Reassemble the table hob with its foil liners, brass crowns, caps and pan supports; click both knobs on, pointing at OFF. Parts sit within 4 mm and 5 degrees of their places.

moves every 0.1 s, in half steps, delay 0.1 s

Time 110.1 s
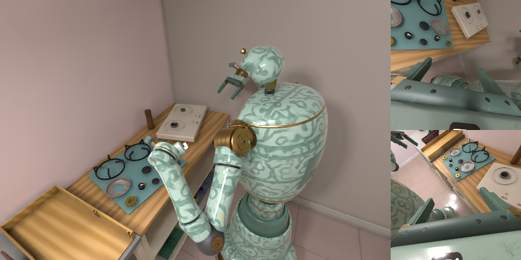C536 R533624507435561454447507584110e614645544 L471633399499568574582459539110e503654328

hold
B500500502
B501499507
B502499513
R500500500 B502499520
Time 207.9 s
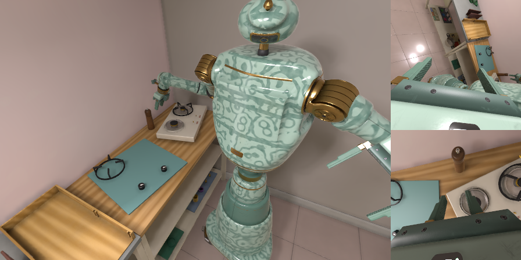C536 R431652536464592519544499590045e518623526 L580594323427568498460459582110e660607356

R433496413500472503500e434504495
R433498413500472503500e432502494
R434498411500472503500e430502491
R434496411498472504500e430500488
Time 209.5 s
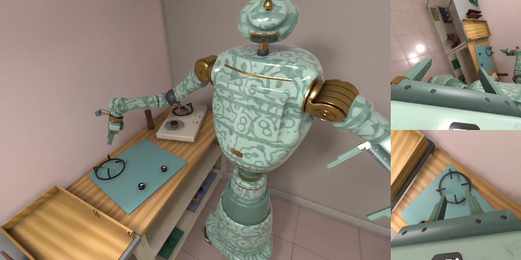C536 R374663460455588484465499594045e462621503 L579594323427568498460459582110e660607356

R485600476e500526450
R483586480
R483568486
R487548490
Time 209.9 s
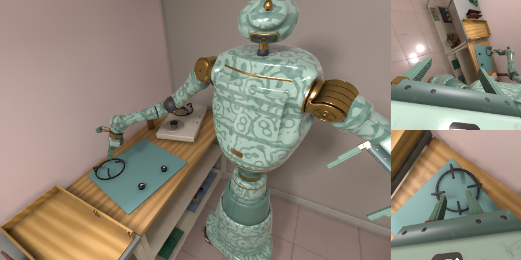C536 R370683455455588483463499593045e460626492 L580594323427568498460459582110e660607356

R491528495
R496514498
hold
hold
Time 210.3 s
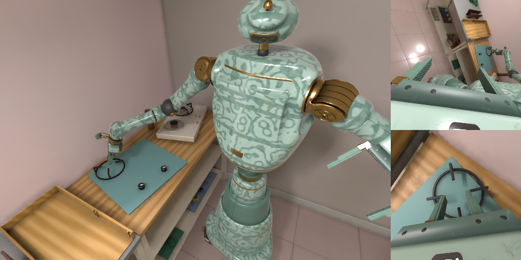C536 R367690454455588483464499593045e458626487 L580594323427568498460459582110e660607356

hold
hold
R496504498
R492512496
R491518495
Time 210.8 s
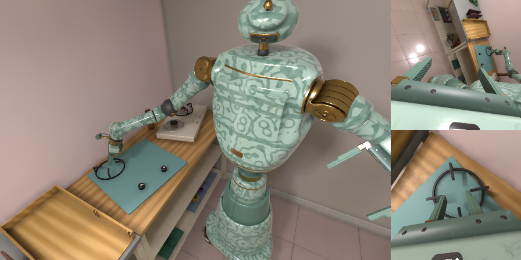C536 R367691454455588483464499593045e458626487 L580594323427568498460459582110e660607356

R489520496
R490516498501502502500
R496510498501502502513
R499504498
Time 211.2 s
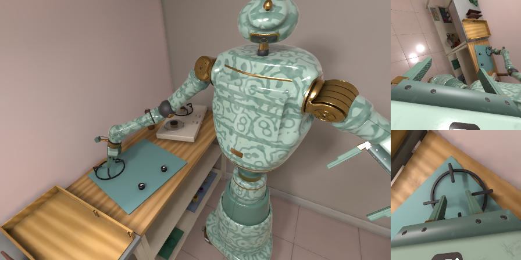C536 R365695453455588484464499593045e456625482 L580594323427568498460459582110e660607356

hold
hold
hold
hold
R500488500
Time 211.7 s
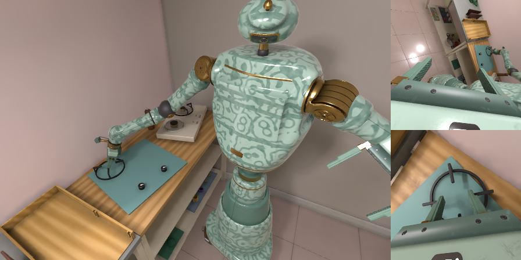C536 R364695453454588484464498593055e456625481 L580594323427568498460459582110e660607356

R500472500
R498442501
R503422503
R508420509e509496536
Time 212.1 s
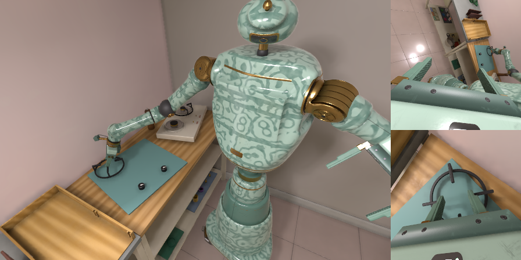C536 R364690453455588484464498593055e456625485 L579594323427568498460459582110e660607356

R511432514
R510452512
R506470508
R502484506
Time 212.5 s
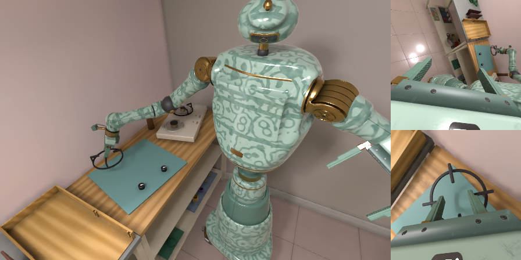C536 R367676455455588484464498593055e458624492 L579594323427568498460459582110e660607356

hold
hold
hold
R510496510500504500500
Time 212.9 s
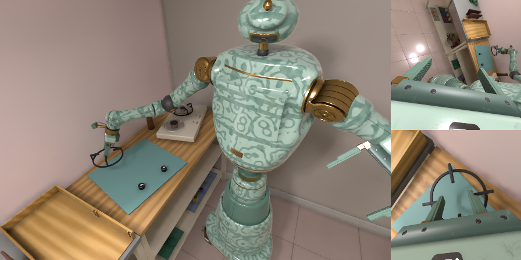C536 R367674456455588484464498593055e458624493 L579594323427568498460459582110e660607356

R522496521500510500500
R534498534498516501500
R544498547498522501500e542514541
R555498561500528500500e554518546
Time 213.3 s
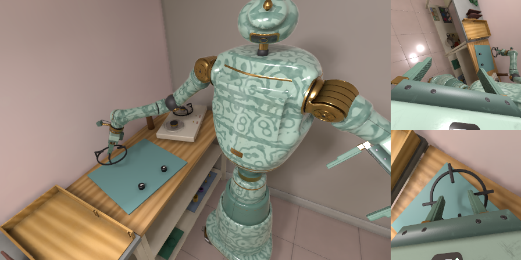C536 R372674461453587488473499596055e462625498 L579594323427568498460459582110e660607356

R567498572500532500500e565518550
R574498577500534500500e572518547
R575498578500536500500e574516540
R573500579502536499500e574514533
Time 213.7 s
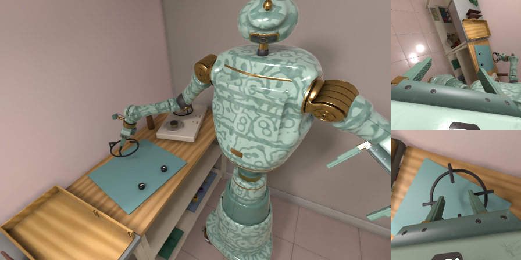C536 R387674476451587499497499600055e476629508 L579594323427568498460459582110e660607356

R573500579502536499500e576512526
R575500578500536500500e576512520
R575500578500536500500e577510514
R575500578500538500500e574508511
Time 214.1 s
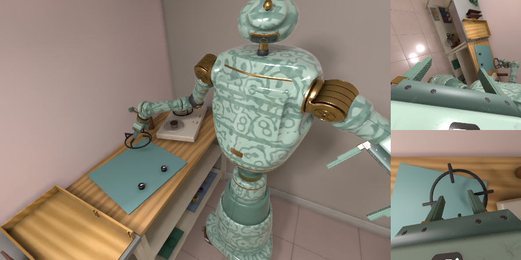C536 R403674493453587512525500597055e493632515 L579594323427568498460459582110e660607356

R573500579502538499500e573504507
R575500578502536499500e571502504
R575500578500536500500e571500501
R575500578500536500500e568498498
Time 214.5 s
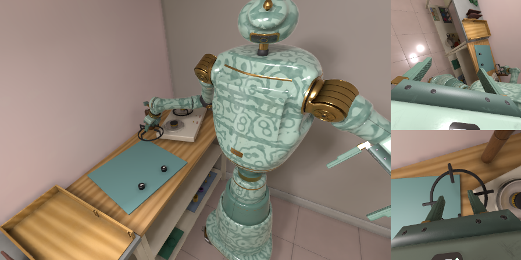C536 R419674510458587525550499586055e509633517 L579594323427568498460459582110e660607356

R575500578502536499500e564496496
R575500578502536499500e559494496
R574500577500536500500e556490495
R569502570500532500500e549490493
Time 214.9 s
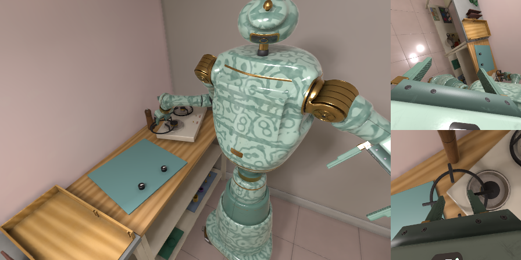C536 R433674525465587534570499572055e524632516 L580594323427568498460459582110e660608356

R564506564502528499500e543490493
R552514553502520499500e536490496
R539520541500512500500e527490498
R527518527500506500500
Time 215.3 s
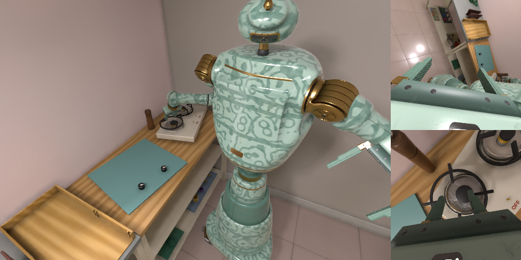C536 R448676541473587541583499555055e534629515 L580594323427568498460459582110e660607356

R516512516
R508506506
hold
hold
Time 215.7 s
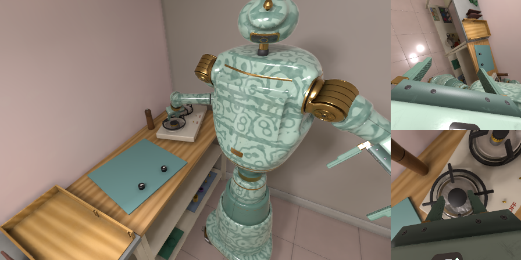C536 R451679544474587541584500554055e537628515 L580594323427568498460459582110e660607356

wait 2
R498506501
R497514503
R497516500500498500500
R500516500
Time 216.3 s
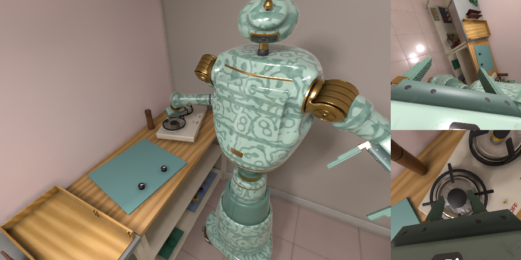C536 R450681544474587541584499554055e536628515 L580594323427568498460459582110e660607356

R502514499
R502510499
hold
hold
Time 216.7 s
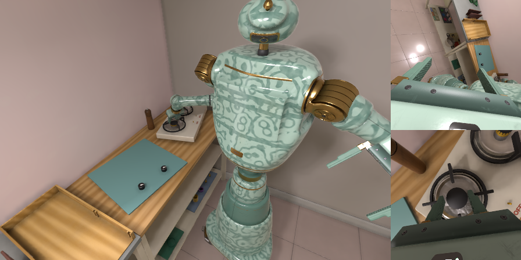C536 R450685544474587541584499554055e536629515 L580594323427568498460459582110e660607356

hold
R500498500500500500490
hold
hold
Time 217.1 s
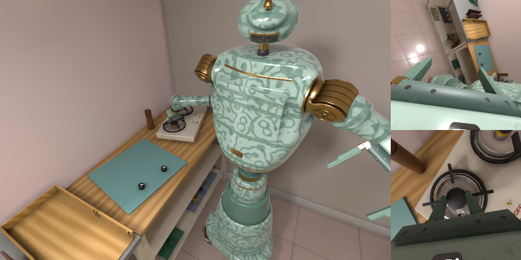C536 R450684544474587541584499554045e536629515 L580594323427568498460459582110e660607356

hold
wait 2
R500502500 L500500500
Re501498494 L500502500e501496507
Re499490493 Le501490514
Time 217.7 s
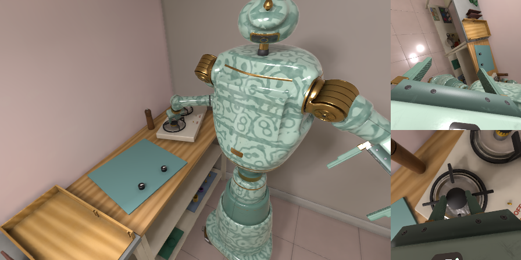C536 R450685544474587541584499554045e536629515 L580594323427568498460459582110e660607356

Re498480494 Le503484519
Re496476495 L500500500e504480523
Re496474495 Le504478523
Re496474495 L500498500e502480522
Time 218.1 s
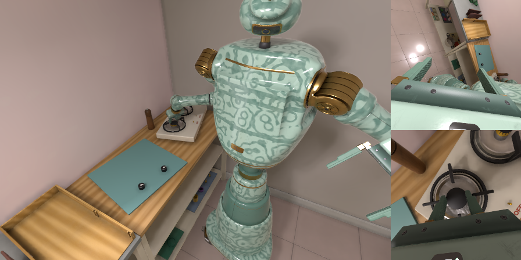C536 R450685544474587541584499554045e535625513 L580594323427568498460459582110e661604360

R502500499e496478495 Le501482520
Re497484497 L500498500e501484514
R499498498 Le501490507
R499498498
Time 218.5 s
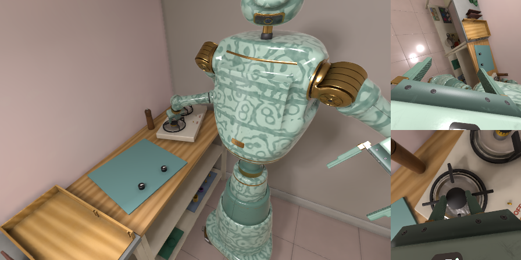C536 R450685544474587541584499555045e534620512 L580594323427568498460459582110e661600364

hold
hold
hold
R505488496
R507478486
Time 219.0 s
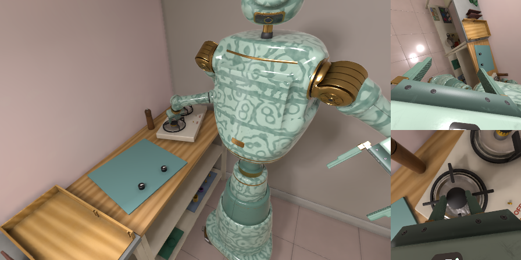C536 R450685544474587541584499555045e534620512 L580594323427568498460459582110e661600365

R506470466496498498500
R505468444493494495500
R501478419491488492500
R492492403487484490500e494518477
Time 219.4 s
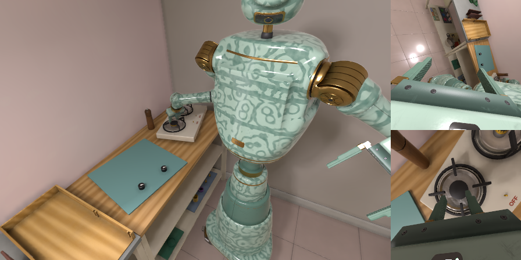C536 R451679539474588539583500556045e537620511 L580594323427568498460459582110e661600365

R490498397485482489500e484522474
R490500397485482489500e480522475
R490498397485482489500e474524472
R490498394487482487500e470526467
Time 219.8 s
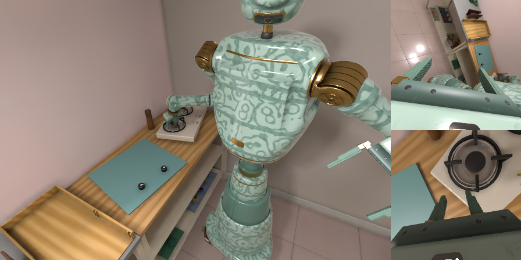C536 R450677515477594526575499566045e534624506 L580594323427568498460459582110e661600365

R490500394486482486500e465526461
R490498397486482486500e461526457
R490498397487482485500e460526452
R491500395489482486500e458526446
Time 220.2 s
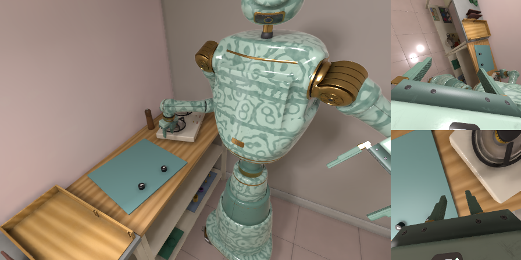C536 R448677492484598514565500576045e527630497 L580594323427568498460459582110e661600365

R491500395489482486500e457524442
R491500395490482485500e456520438
R491510398490484485500e457514439
R491526404493486488500e464508450
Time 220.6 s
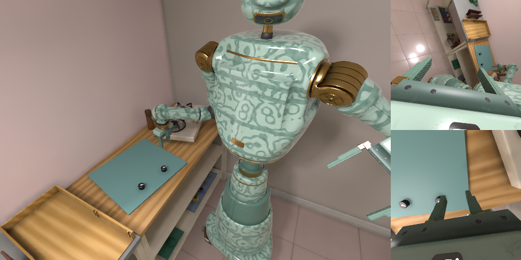C536 R446677469494600505554499584045e518635485 L580594323427568498460459582110e661600365

R493548420495490494500e471504472
R496564439497496497500
R498566463
R500560484
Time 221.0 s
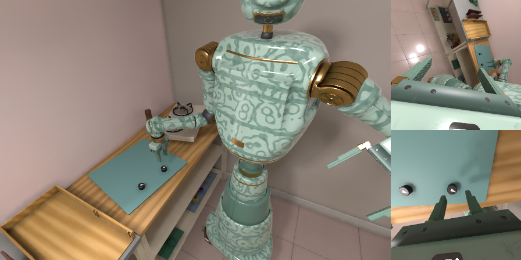C536 R444687451500600501547499588045e511636477 L580594323427568498460459582110e661600365

R500542497
R500524503
R501512502
hold
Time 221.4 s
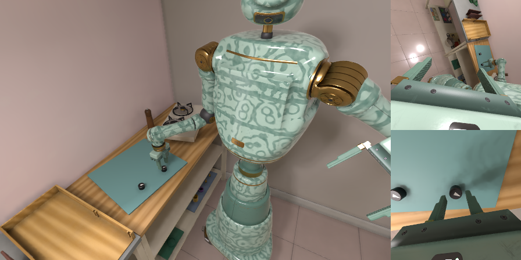C536 R444697449500600501547499588045e509636479 L580594323427568498460459582110e661600365

hold
hold
hold
R498510501
R497522500
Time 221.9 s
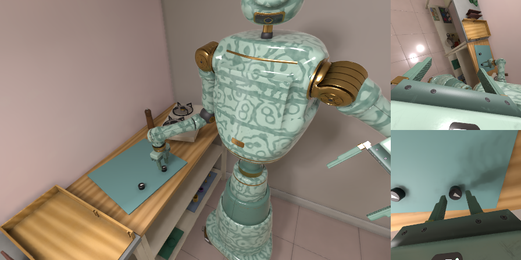C536 R445697449500600501547499588045e509636480 L580594323427568498460459582110e661600365

R499524498498498501500
R500520500
hold
R500502500
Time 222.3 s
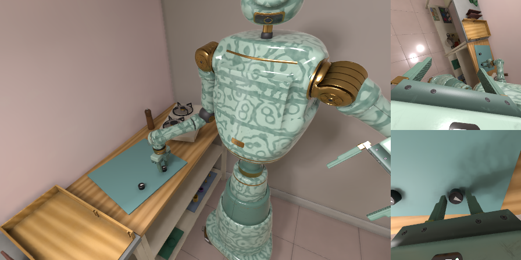C536 R444702449499600500547500588045e508636481 L580594323427568498460459582110e661600365

hold
R500500500500500500460
R500500500500500500460
R500500500500500500460
R500500500500500500490
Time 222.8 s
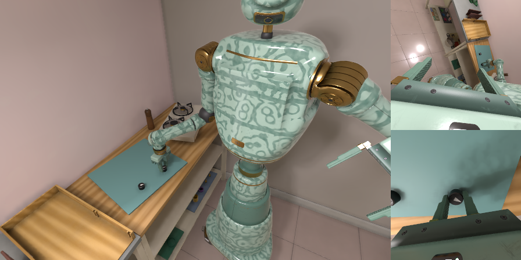C536 R444703448499600500547500588032e508636481 L580594323427568498460459582110e661600365

R500500500500500500490
R500500500500500500490
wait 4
R500486500
R500470500
R500446500e511502485
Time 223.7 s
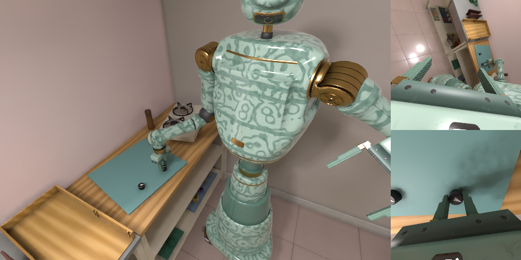C536 R444701448499600500547500588032e508636481 L580594323427568498460459582110e661600365

R501424502e516504476
R506410513502502499500
R511412529500506497500
R522438557500510497500
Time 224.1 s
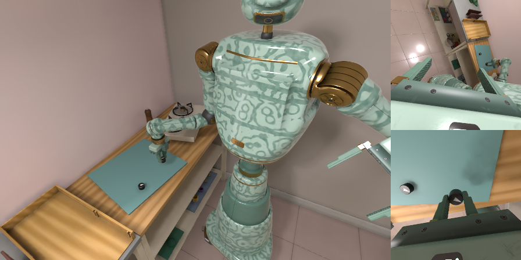C536 R445684450499600500548500588032e512636477 L580594323427568498460459582110e661600365

R532466585502512499500
R538484599500514500500
R540496602500514500500e552486548
R540500602502514499500e552482548
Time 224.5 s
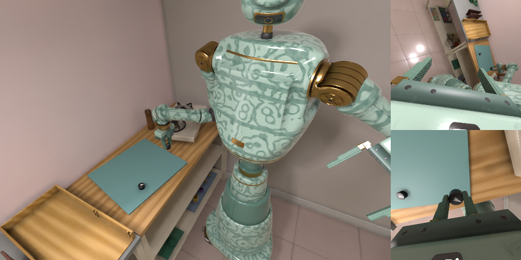C536 R452677469499600500556501583032e520635482 L580594323427568498460459582110e661600364

R540500602502516499500e549478550
R539500603500516500500e548476549
R539500603500514500500e545474545
R540500602502514499500e543472542
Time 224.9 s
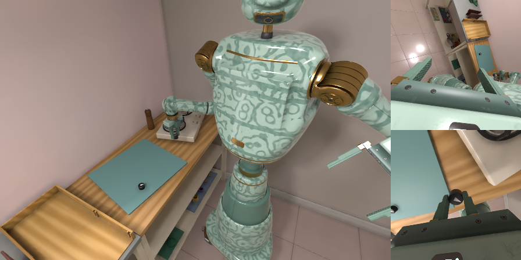C536 R461677491500600500565500576032e531630492 L580594323427568498460459582110e661600365

R540500602502516499500e539472538
R540500602500516500500e535472533
R540500602500514500500e531472531
R540500602501514502500e527472530
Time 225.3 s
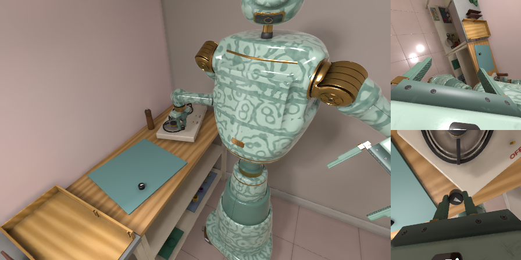C536 R470677514500600500573500568032e540624501 L580594323427568498460459582110e661600365

R540500602503516500500e520474527
R539500600502516499500e515478527
R539500600500514500500e509478526
R540500602500514500500e505480527
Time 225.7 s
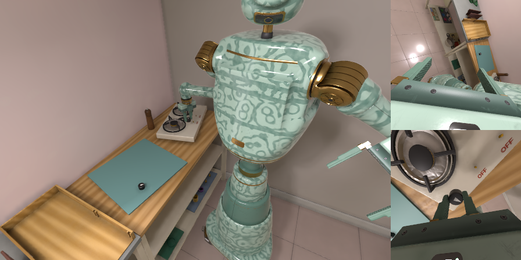C536 R478677536500600500581500559032e544619507 L580594323427568498460459582110e661600365

R540500602503514500500e500480528
R538506599503514500500e493484529
R536514590500512500500e485488526
R527528571502508499500
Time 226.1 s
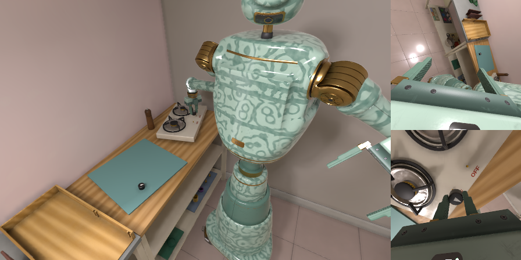C536 R487678558500600500587500550032e544614514 L580594323427568498460459582110e661600365

R519536552503504500500
R511532529
R506522513
R503512503
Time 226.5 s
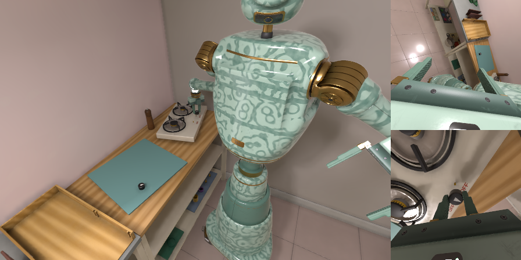C536 R491684568500600500588500548032e540614517 L580594323427568498460459582110e661600365

R500504500
hold
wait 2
R495502509
R490506519
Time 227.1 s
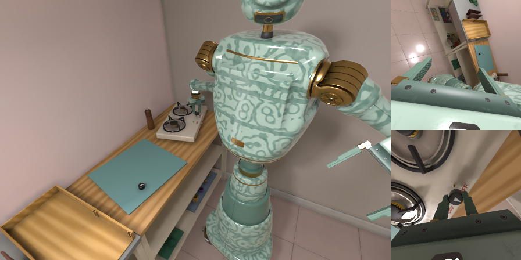C536 R491685569500600501588499548032e540614517 L580594323427568498460459582110e661600365

R488514520
R490520513
R495520507
R500518503
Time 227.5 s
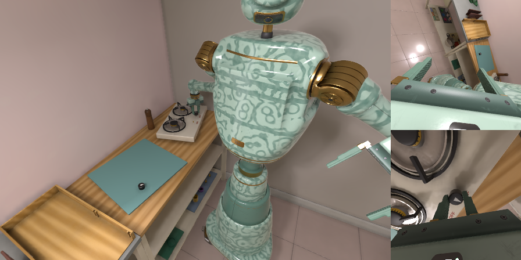C536 R489688572500600500588500548032e535614519 L580594323427568498460459582110e661600365

R500514500
R499512498
R500508500
hold
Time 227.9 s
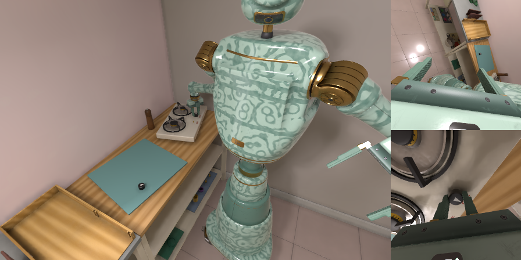C536 R489692573500600501588499548032e533615519 L580594323427568498460459582110e661600365

hold
hold
R500508500
R500514500
R499520498
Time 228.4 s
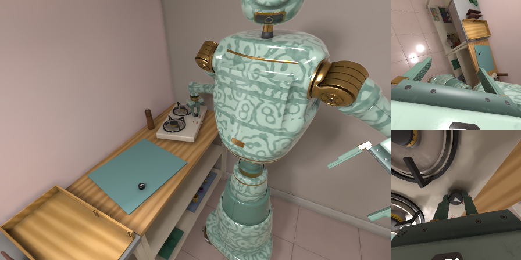C536 R489692573500600501588499548032e533615519 L580594322427568498460459582110e661600365

R499526498
R500530500
R499534498
R499534498500502500500
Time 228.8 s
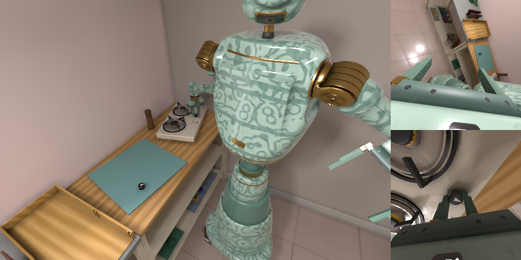C536 R489692573500600501588499548032e532615520 L580594322426568499460459582110e661600365

hold
hold
R499524498
R499514498e500510490
R499504498
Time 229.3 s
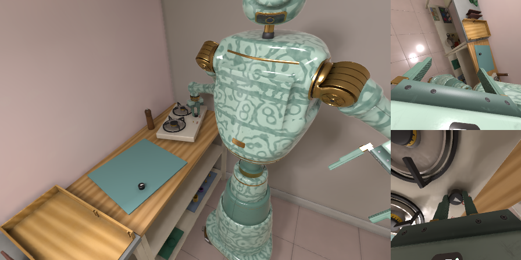C536 R489692573500600501588499548032e532615520 L580594322427568498460459582110e661600365

R499496498
R499494498
hold
hold
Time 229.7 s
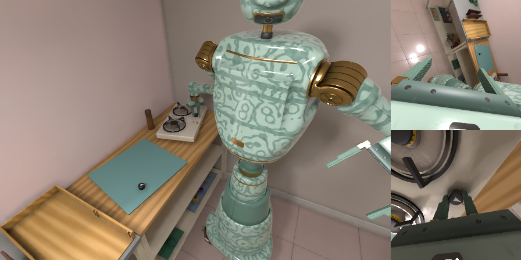C536 R489692573500600501588499548032e533616519 L580593323427568498460459582110e661600365

R499494498500500500513
hold
hold
hold
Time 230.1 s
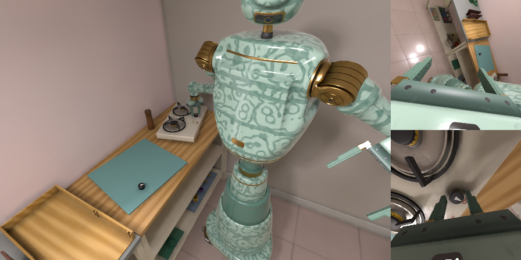C536 R489691572500600501588499548045e533615519 L580594323427568498460459582110e661600365

hold
hold
R500500500
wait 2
R500486500
R500470500
